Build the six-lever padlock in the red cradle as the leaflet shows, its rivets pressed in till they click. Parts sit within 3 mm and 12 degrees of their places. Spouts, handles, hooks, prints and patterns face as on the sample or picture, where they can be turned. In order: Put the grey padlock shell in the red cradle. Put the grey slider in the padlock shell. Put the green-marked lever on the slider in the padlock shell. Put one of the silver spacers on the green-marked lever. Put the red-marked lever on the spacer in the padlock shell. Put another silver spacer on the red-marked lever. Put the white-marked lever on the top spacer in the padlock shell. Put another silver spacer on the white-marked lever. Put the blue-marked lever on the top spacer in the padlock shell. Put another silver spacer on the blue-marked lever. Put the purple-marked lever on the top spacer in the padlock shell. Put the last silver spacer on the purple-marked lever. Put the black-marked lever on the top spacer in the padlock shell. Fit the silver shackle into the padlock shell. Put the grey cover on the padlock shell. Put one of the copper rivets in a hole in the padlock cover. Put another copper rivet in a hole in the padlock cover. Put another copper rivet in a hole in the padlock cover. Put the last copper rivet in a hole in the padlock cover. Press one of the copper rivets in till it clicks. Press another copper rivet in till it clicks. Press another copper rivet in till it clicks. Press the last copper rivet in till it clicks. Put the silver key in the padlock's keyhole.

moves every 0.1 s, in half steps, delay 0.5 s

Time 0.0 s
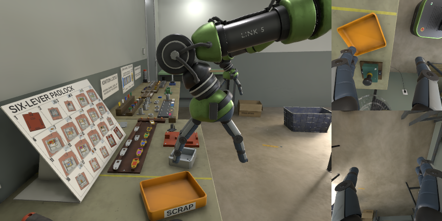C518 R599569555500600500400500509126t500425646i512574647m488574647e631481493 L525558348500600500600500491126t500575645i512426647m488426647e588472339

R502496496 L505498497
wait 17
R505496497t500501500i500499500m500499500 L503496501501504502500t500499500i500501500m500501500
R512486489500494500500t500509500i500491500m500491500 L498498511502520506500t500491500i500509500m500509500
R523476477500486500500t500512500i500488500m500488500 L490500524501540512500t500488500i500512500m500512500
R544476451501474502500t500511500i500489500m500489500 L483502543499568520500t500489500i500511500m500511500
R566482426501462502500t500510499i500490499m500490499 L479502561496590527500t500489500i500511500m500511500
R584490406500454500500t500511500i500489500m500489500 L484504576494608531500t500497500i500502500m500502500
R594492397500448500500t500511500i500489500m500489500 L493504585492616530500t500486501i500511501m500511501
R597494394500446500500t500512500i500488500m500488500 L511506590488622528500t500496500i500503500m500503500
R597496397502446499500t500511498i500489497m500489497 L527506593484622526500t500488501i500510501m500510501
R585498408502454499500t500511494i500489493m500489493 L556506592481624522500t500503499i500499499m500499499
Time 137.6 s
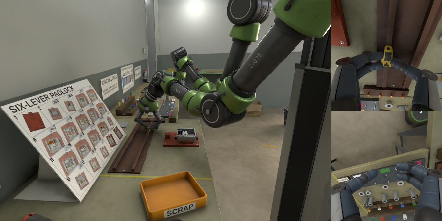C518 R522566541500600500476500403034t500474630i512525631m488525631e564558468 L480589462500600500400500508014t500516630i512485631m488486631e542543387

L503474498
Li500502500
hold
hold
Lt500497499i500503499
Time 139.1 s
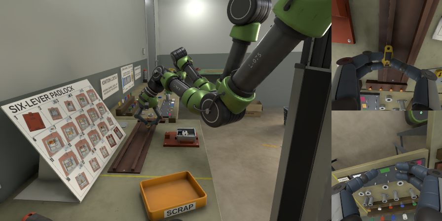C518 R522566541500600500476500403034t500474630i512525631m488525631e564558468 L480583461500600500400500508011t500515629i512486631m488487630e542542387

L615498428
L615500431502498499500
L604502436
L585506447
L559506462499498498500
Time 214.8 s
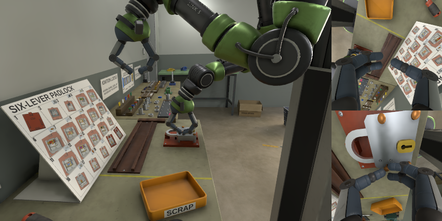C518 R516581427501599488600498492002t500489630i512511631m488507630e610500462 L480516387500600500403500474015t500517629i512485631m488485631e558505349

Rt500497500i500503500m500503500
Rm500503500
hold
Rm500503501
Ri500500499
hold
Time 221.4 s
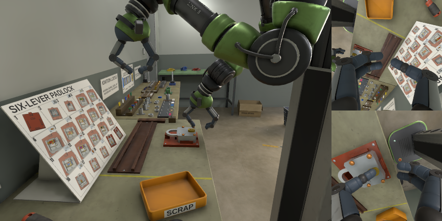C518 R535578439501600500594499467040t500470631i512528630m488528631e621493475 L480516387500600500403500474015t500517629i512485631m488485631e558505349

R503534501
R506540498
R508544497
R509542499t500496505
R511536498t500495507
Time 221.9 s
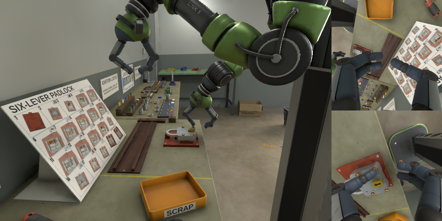C518 R535581445500600500594500467040t500471630i512528630m488528631e626492469 L480516387500600500403500474015t500517629i512485631m488485631e558505349

R512518496t500493509
R512500496t500491510
R512482496t500491511
R506470498499496491500t500491509
R483472504498482489500t500492507
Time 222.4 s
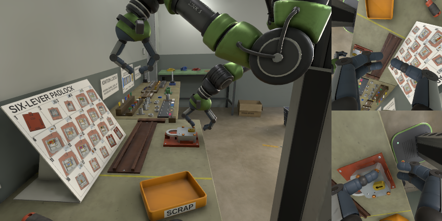C518 R534583445497600501594503467036t500475623i512528630m488528631e625492469 L481516387500600500403500474015t500517629i512485631m488485631e558505349

R454478510498466489500
R439486513498458489500t500502497
R437494514498458494500t500505495
R456502511499470496500t500505495
R476514507
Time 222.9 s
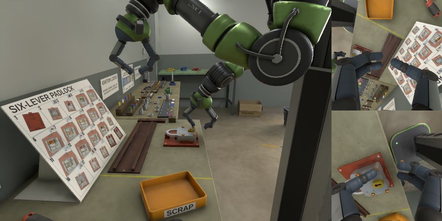C518 R535580445499600500594501467040t500470632i512528630m488528631e626492470 L481516387500600500403500474015t500517629i512485631m488485631e558505349

R492522503
R498526501
R503530501
R504534499
R507540500
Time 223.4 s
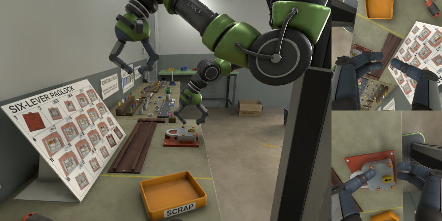C518 R526578447505600499599495489041t500470631i512528630m488528631e623496455 L480516387500600500403500474015t500517629i512485631m488485631e558505349

R509544499
R512542499t500495505
R514536500t500493507
R516518499t500490509
R519498499t500488510
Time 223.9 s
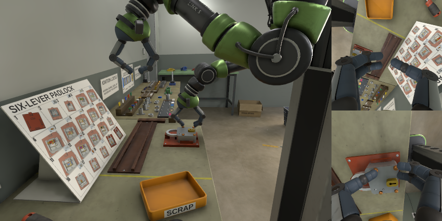C518 R524581447504600500600496492037t500474627i512528630m488528631e620497454 L481516387500600500403500474015t500517629i512485631m488485631e558505349

R516480499t500487511
R512468499t500488510
R506472498t500490507
R502480499t500495503
Rt500504497
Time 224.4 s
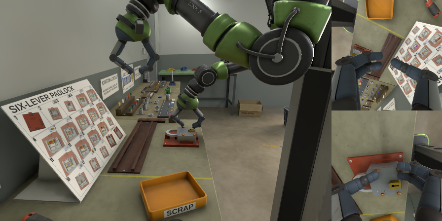C518 R523583447502600500600498492034t500477623i512528630m488528630e620497454 L481516387500600501403500474015t500517629i512485631m488485631e558505349

Rt500507495
hold
hold
R497480499500502500500t500500499i500496500m500496500
R487462502498508501500t500506499i500490500m500490500
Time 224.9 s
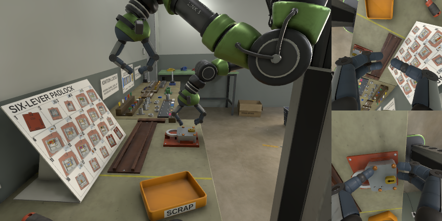C518 R525578447505600500600495492047t500464635i512528630m488528630e622496454 L480516387500600500403500474015t500517629i512485631m488485631e558505349

R454448515498524501500i500495500m500495500
R422448527497542502500i500495500m500495500
R398458549499554503500t500505500i500496500m500496500
R388470567498560504500t500505500
R392484586499564503500t500502500i500500501m500499500
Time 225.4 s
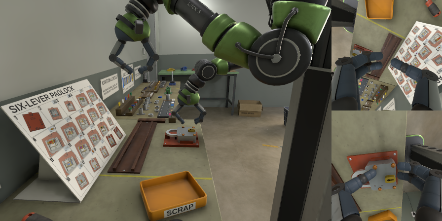C518 R525577447506600500600494492040t500470630i512528630m488527630e622496454 L480516387500600500403500474015t500517629i512485631m488485631e558505349

R398492599498568504500t500502499i500499499m500499499
R414496612501574504500t500502500i500499500m500499500
R432496620499580506500t500502499i500498499
R462498628502592506500m500499500
R493498628502602506500t500500501i500500501m500500501
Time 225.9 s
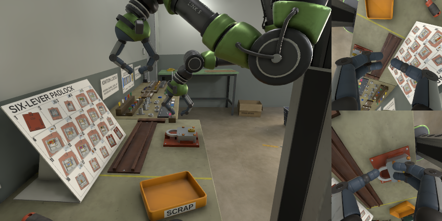C518 R511569453504600497594495467024t500478629i512519630m488519631e611501450 L480516387500600500403500474015t500517629i512485631m488485631e558505349

R537498613503610508500t500500501
R568498592503612508500i500501500
R582498563505598507500
R579498538505580504500
R556500518504552502500m500500499
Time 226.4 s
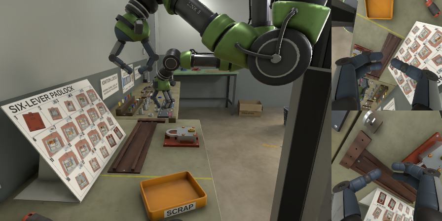C518 R494568474499600494567496425020t500481629i512518630m488518630e591506447 L480516387500600500403500474015t500517629i512485631m488485631e558505349

hold
hold
R504500499
hold
hold
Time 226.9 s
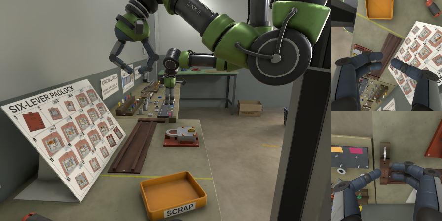C518 R503567492491600498504499400020t500481629i512518630m488518631e590506446 L480516387500600500403500474015t500517629i512485631m488485631e558505349

hold
hold
R502512496
R501526494
R501540494
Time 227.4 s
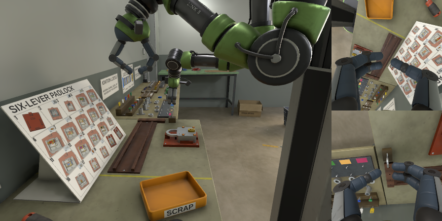C518 R507568493491600501492500400020t500481629i512518630m488518630e592506445 L480516387500600500403501474015t500517629i512485631m488485631e558505349

R501546497
R502542499
R502534499
R502522499
R502514499
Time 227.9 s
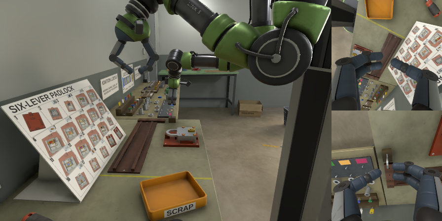C518 R507569493491600501492500400020t500481629i512518630m488518630e592506445 L480516387500600500403500474015t500517629i512485631m488485631e558505349

R502508499
hold
hold
hold
hold
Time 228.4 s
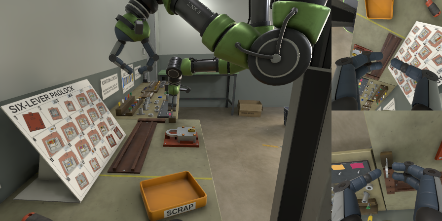C518 R507577493491600500492500400020t500481629i512518630m488518630e591506446 L480516387500600500403500474015t500517629i512485631m488485631e558505349

Rt500505500i500495500m500495500
hold
Rt500505500
Rt500505500i500495500m500495500
Rt500505500i500495500m500495500
Rt500505500
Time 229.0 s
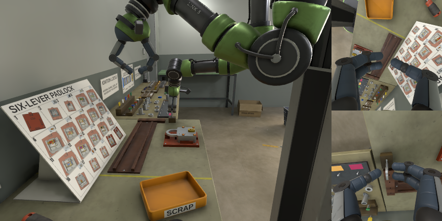C518 R507578493491600501492500400019t500481630i512518630m488517630e590506446 L480516387500600500403500474015t500517629i512485631m488485631e558505349

Rt500505500i500495500m500495500
Rt500505500i500495500m500495500
R502494499t500500499i500500501m500495500
R502488499t500502498i500499499m500500499
R502478499t500504497i500498498m500499498
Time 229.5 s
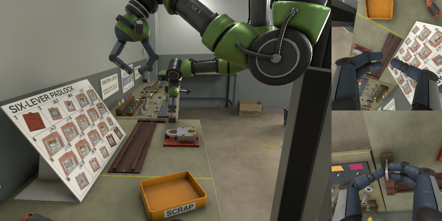C518 R507578493491600501492500400005t500489630i512511630m488510630e591506446 L480516387500600500403500474015t500517629i512485631m488485631e558505349

R502468499t500506496i500496497m500498497
R502458499
R502450499m500497498
R502452499i500496498
R502466499t500504498m500497499
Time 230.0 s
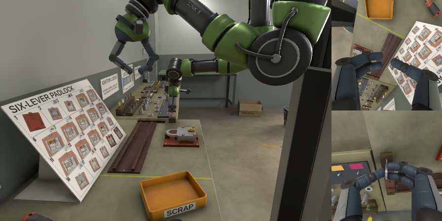C518 R507577493491600500492500400000t500491630i512509631m488507631e591506446 L480516387500600500403500474015t500517629i512485631m488485631e558505349

hold
hold
hold
hold
R505484487501498502500
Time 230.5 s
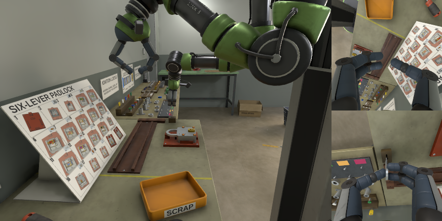C518 R507569493491600501492500400000t500492628i512509630m488507630e592506445 L480516387500600500403500474015t500517629i512485631m488485631e558505349

R513470469503498505500
R526468431506496508500
R538476396506494513500
R547488371504492512500
R549494360498490508500i500495497
R550498357496490501500
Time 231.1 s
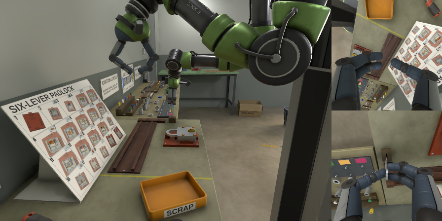C518 R507568492491600501492500400000t500492629i512509630m488507630e592505445 L480516387500600500403500474015t500517629i512485631m488485631e558505349

R548498358492490491500
R547500356490492482500
R546500359489492474500
R540500375492492471500
R532498398496494473500
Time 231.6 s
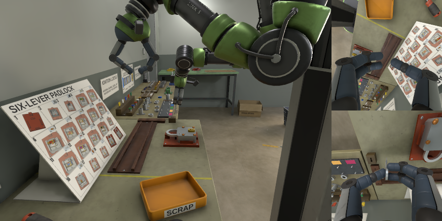C518 R513564474484599503496503400000t500492629i512509630m488507630e607502448 L481516387500600500403500474015t500517629i512485631m488485631e558505349

R522498434498496482500
R513498462
hold
hold
R502500499499500498500
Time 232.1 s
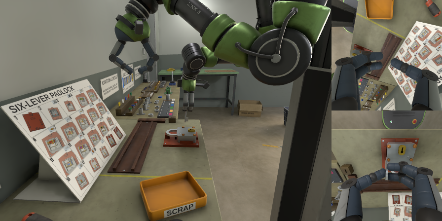C518 R522564447495600498502498400000t500492629i512509630m488507630e606502460 L480516387500600500403500474015t500517629i512485631m488485631e558505349

hold
hold
R503506493502496506500
R506510488502494511500
R508514490502494511500
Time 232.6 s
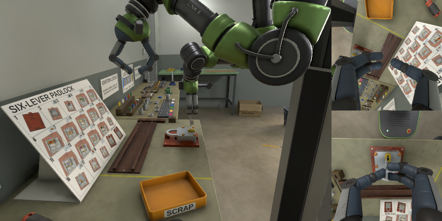C518 R525563438502600497503497400000t500492629i512509630m488507630e601503461 L480516387500600500403500474015t500517629i512485631m488485631e558505349

R505514494
R503514498
R502512499
R501512497501500502500
R502512499
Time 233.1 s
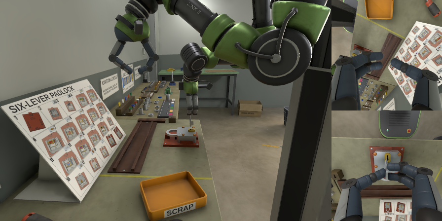C518 R525564438501600498505498400000t500492629i512509630m488507630e602503462 L480516387500600500403500474015t500517629i512485631m488485631e558505349

Rt500503499
hold
hold
R502500499
hold
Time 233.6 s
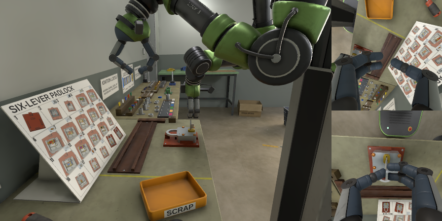C518 R525567437498600498506498400000t500492629i512509630m488507630e602503463 L480516387500600500403500474015t500517629i512485631m488485631e558505349

hold
R502508499
R502516499
R502524499
R502528499
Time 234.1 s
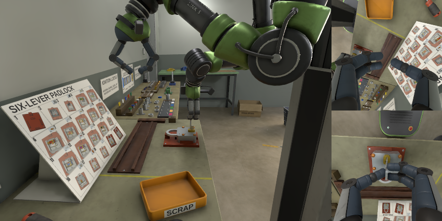C518 R525568437497600499506499400000t500492629i512509630m488507630e602503463 L480516387500600500403500474015t500517629i512485631m488485631e558505349

R502528499
R504524499
R504518499
R502512499
R502508499
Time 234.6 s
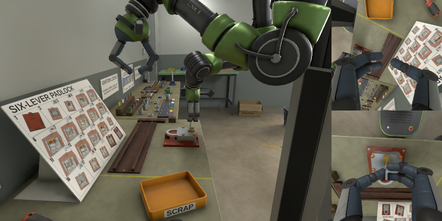C518 R525571437497600499506499400000t500492629i512509630m488507630e602503463 L480516387500600500403500474015t500517629i512485631m488485631e558505349

R502504499
Rt500504498i500494496
hold
hold
Rt500502499i500497498m500499499
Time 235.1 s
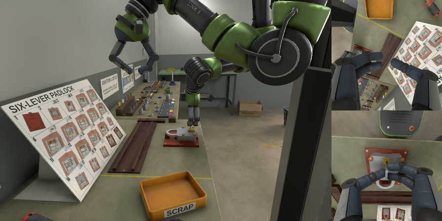C518 R525575437497600499506499400000t500492629i512509630m488507630e601503463 L480516387500600500403500474015t500517629i512485631m488485631e558505349

Rt500499500i500500501m500499500
Rt500498500i500502500m500502500
Rt500497500i500503500m500503500
Rt500496500i500504500m500505500
Rt500492500i500508500m500509500
Rt500485500i500515500m500516500
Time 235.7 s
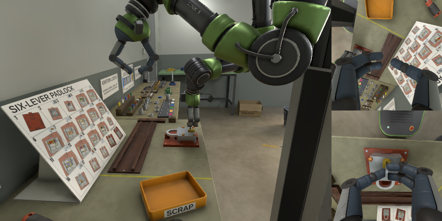C518 R525576437497600499506499400000t500492629i512509630m488507630e601503463 L480516387500600500403500474015t500517629i512485631m488485631e558505349

Rt500478503i500522505m500522504
Rt500478508i500520508m500521508
Ri500514507m500515507
Ri500507504m500509505
Rm500504502
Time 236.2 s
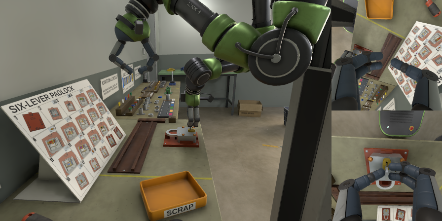C518 R525576437497600499506499400008t500487629i512513631m488511630e601503463 L480516387500600500403500474015t500517629i512485631m488485631e558505349

hold
hold
R502492499
R502482499
R502462499
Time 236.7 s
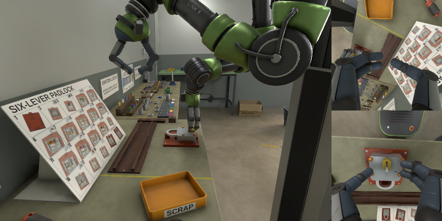C518 R525576437497600499506499400058t500461637i512537638m488536638e601503463 L480516387500600500403500474015t500517629i512485631m488485631e558505349

R503442501
R502430499
R503430501
R502436499
R502440499
R502438499
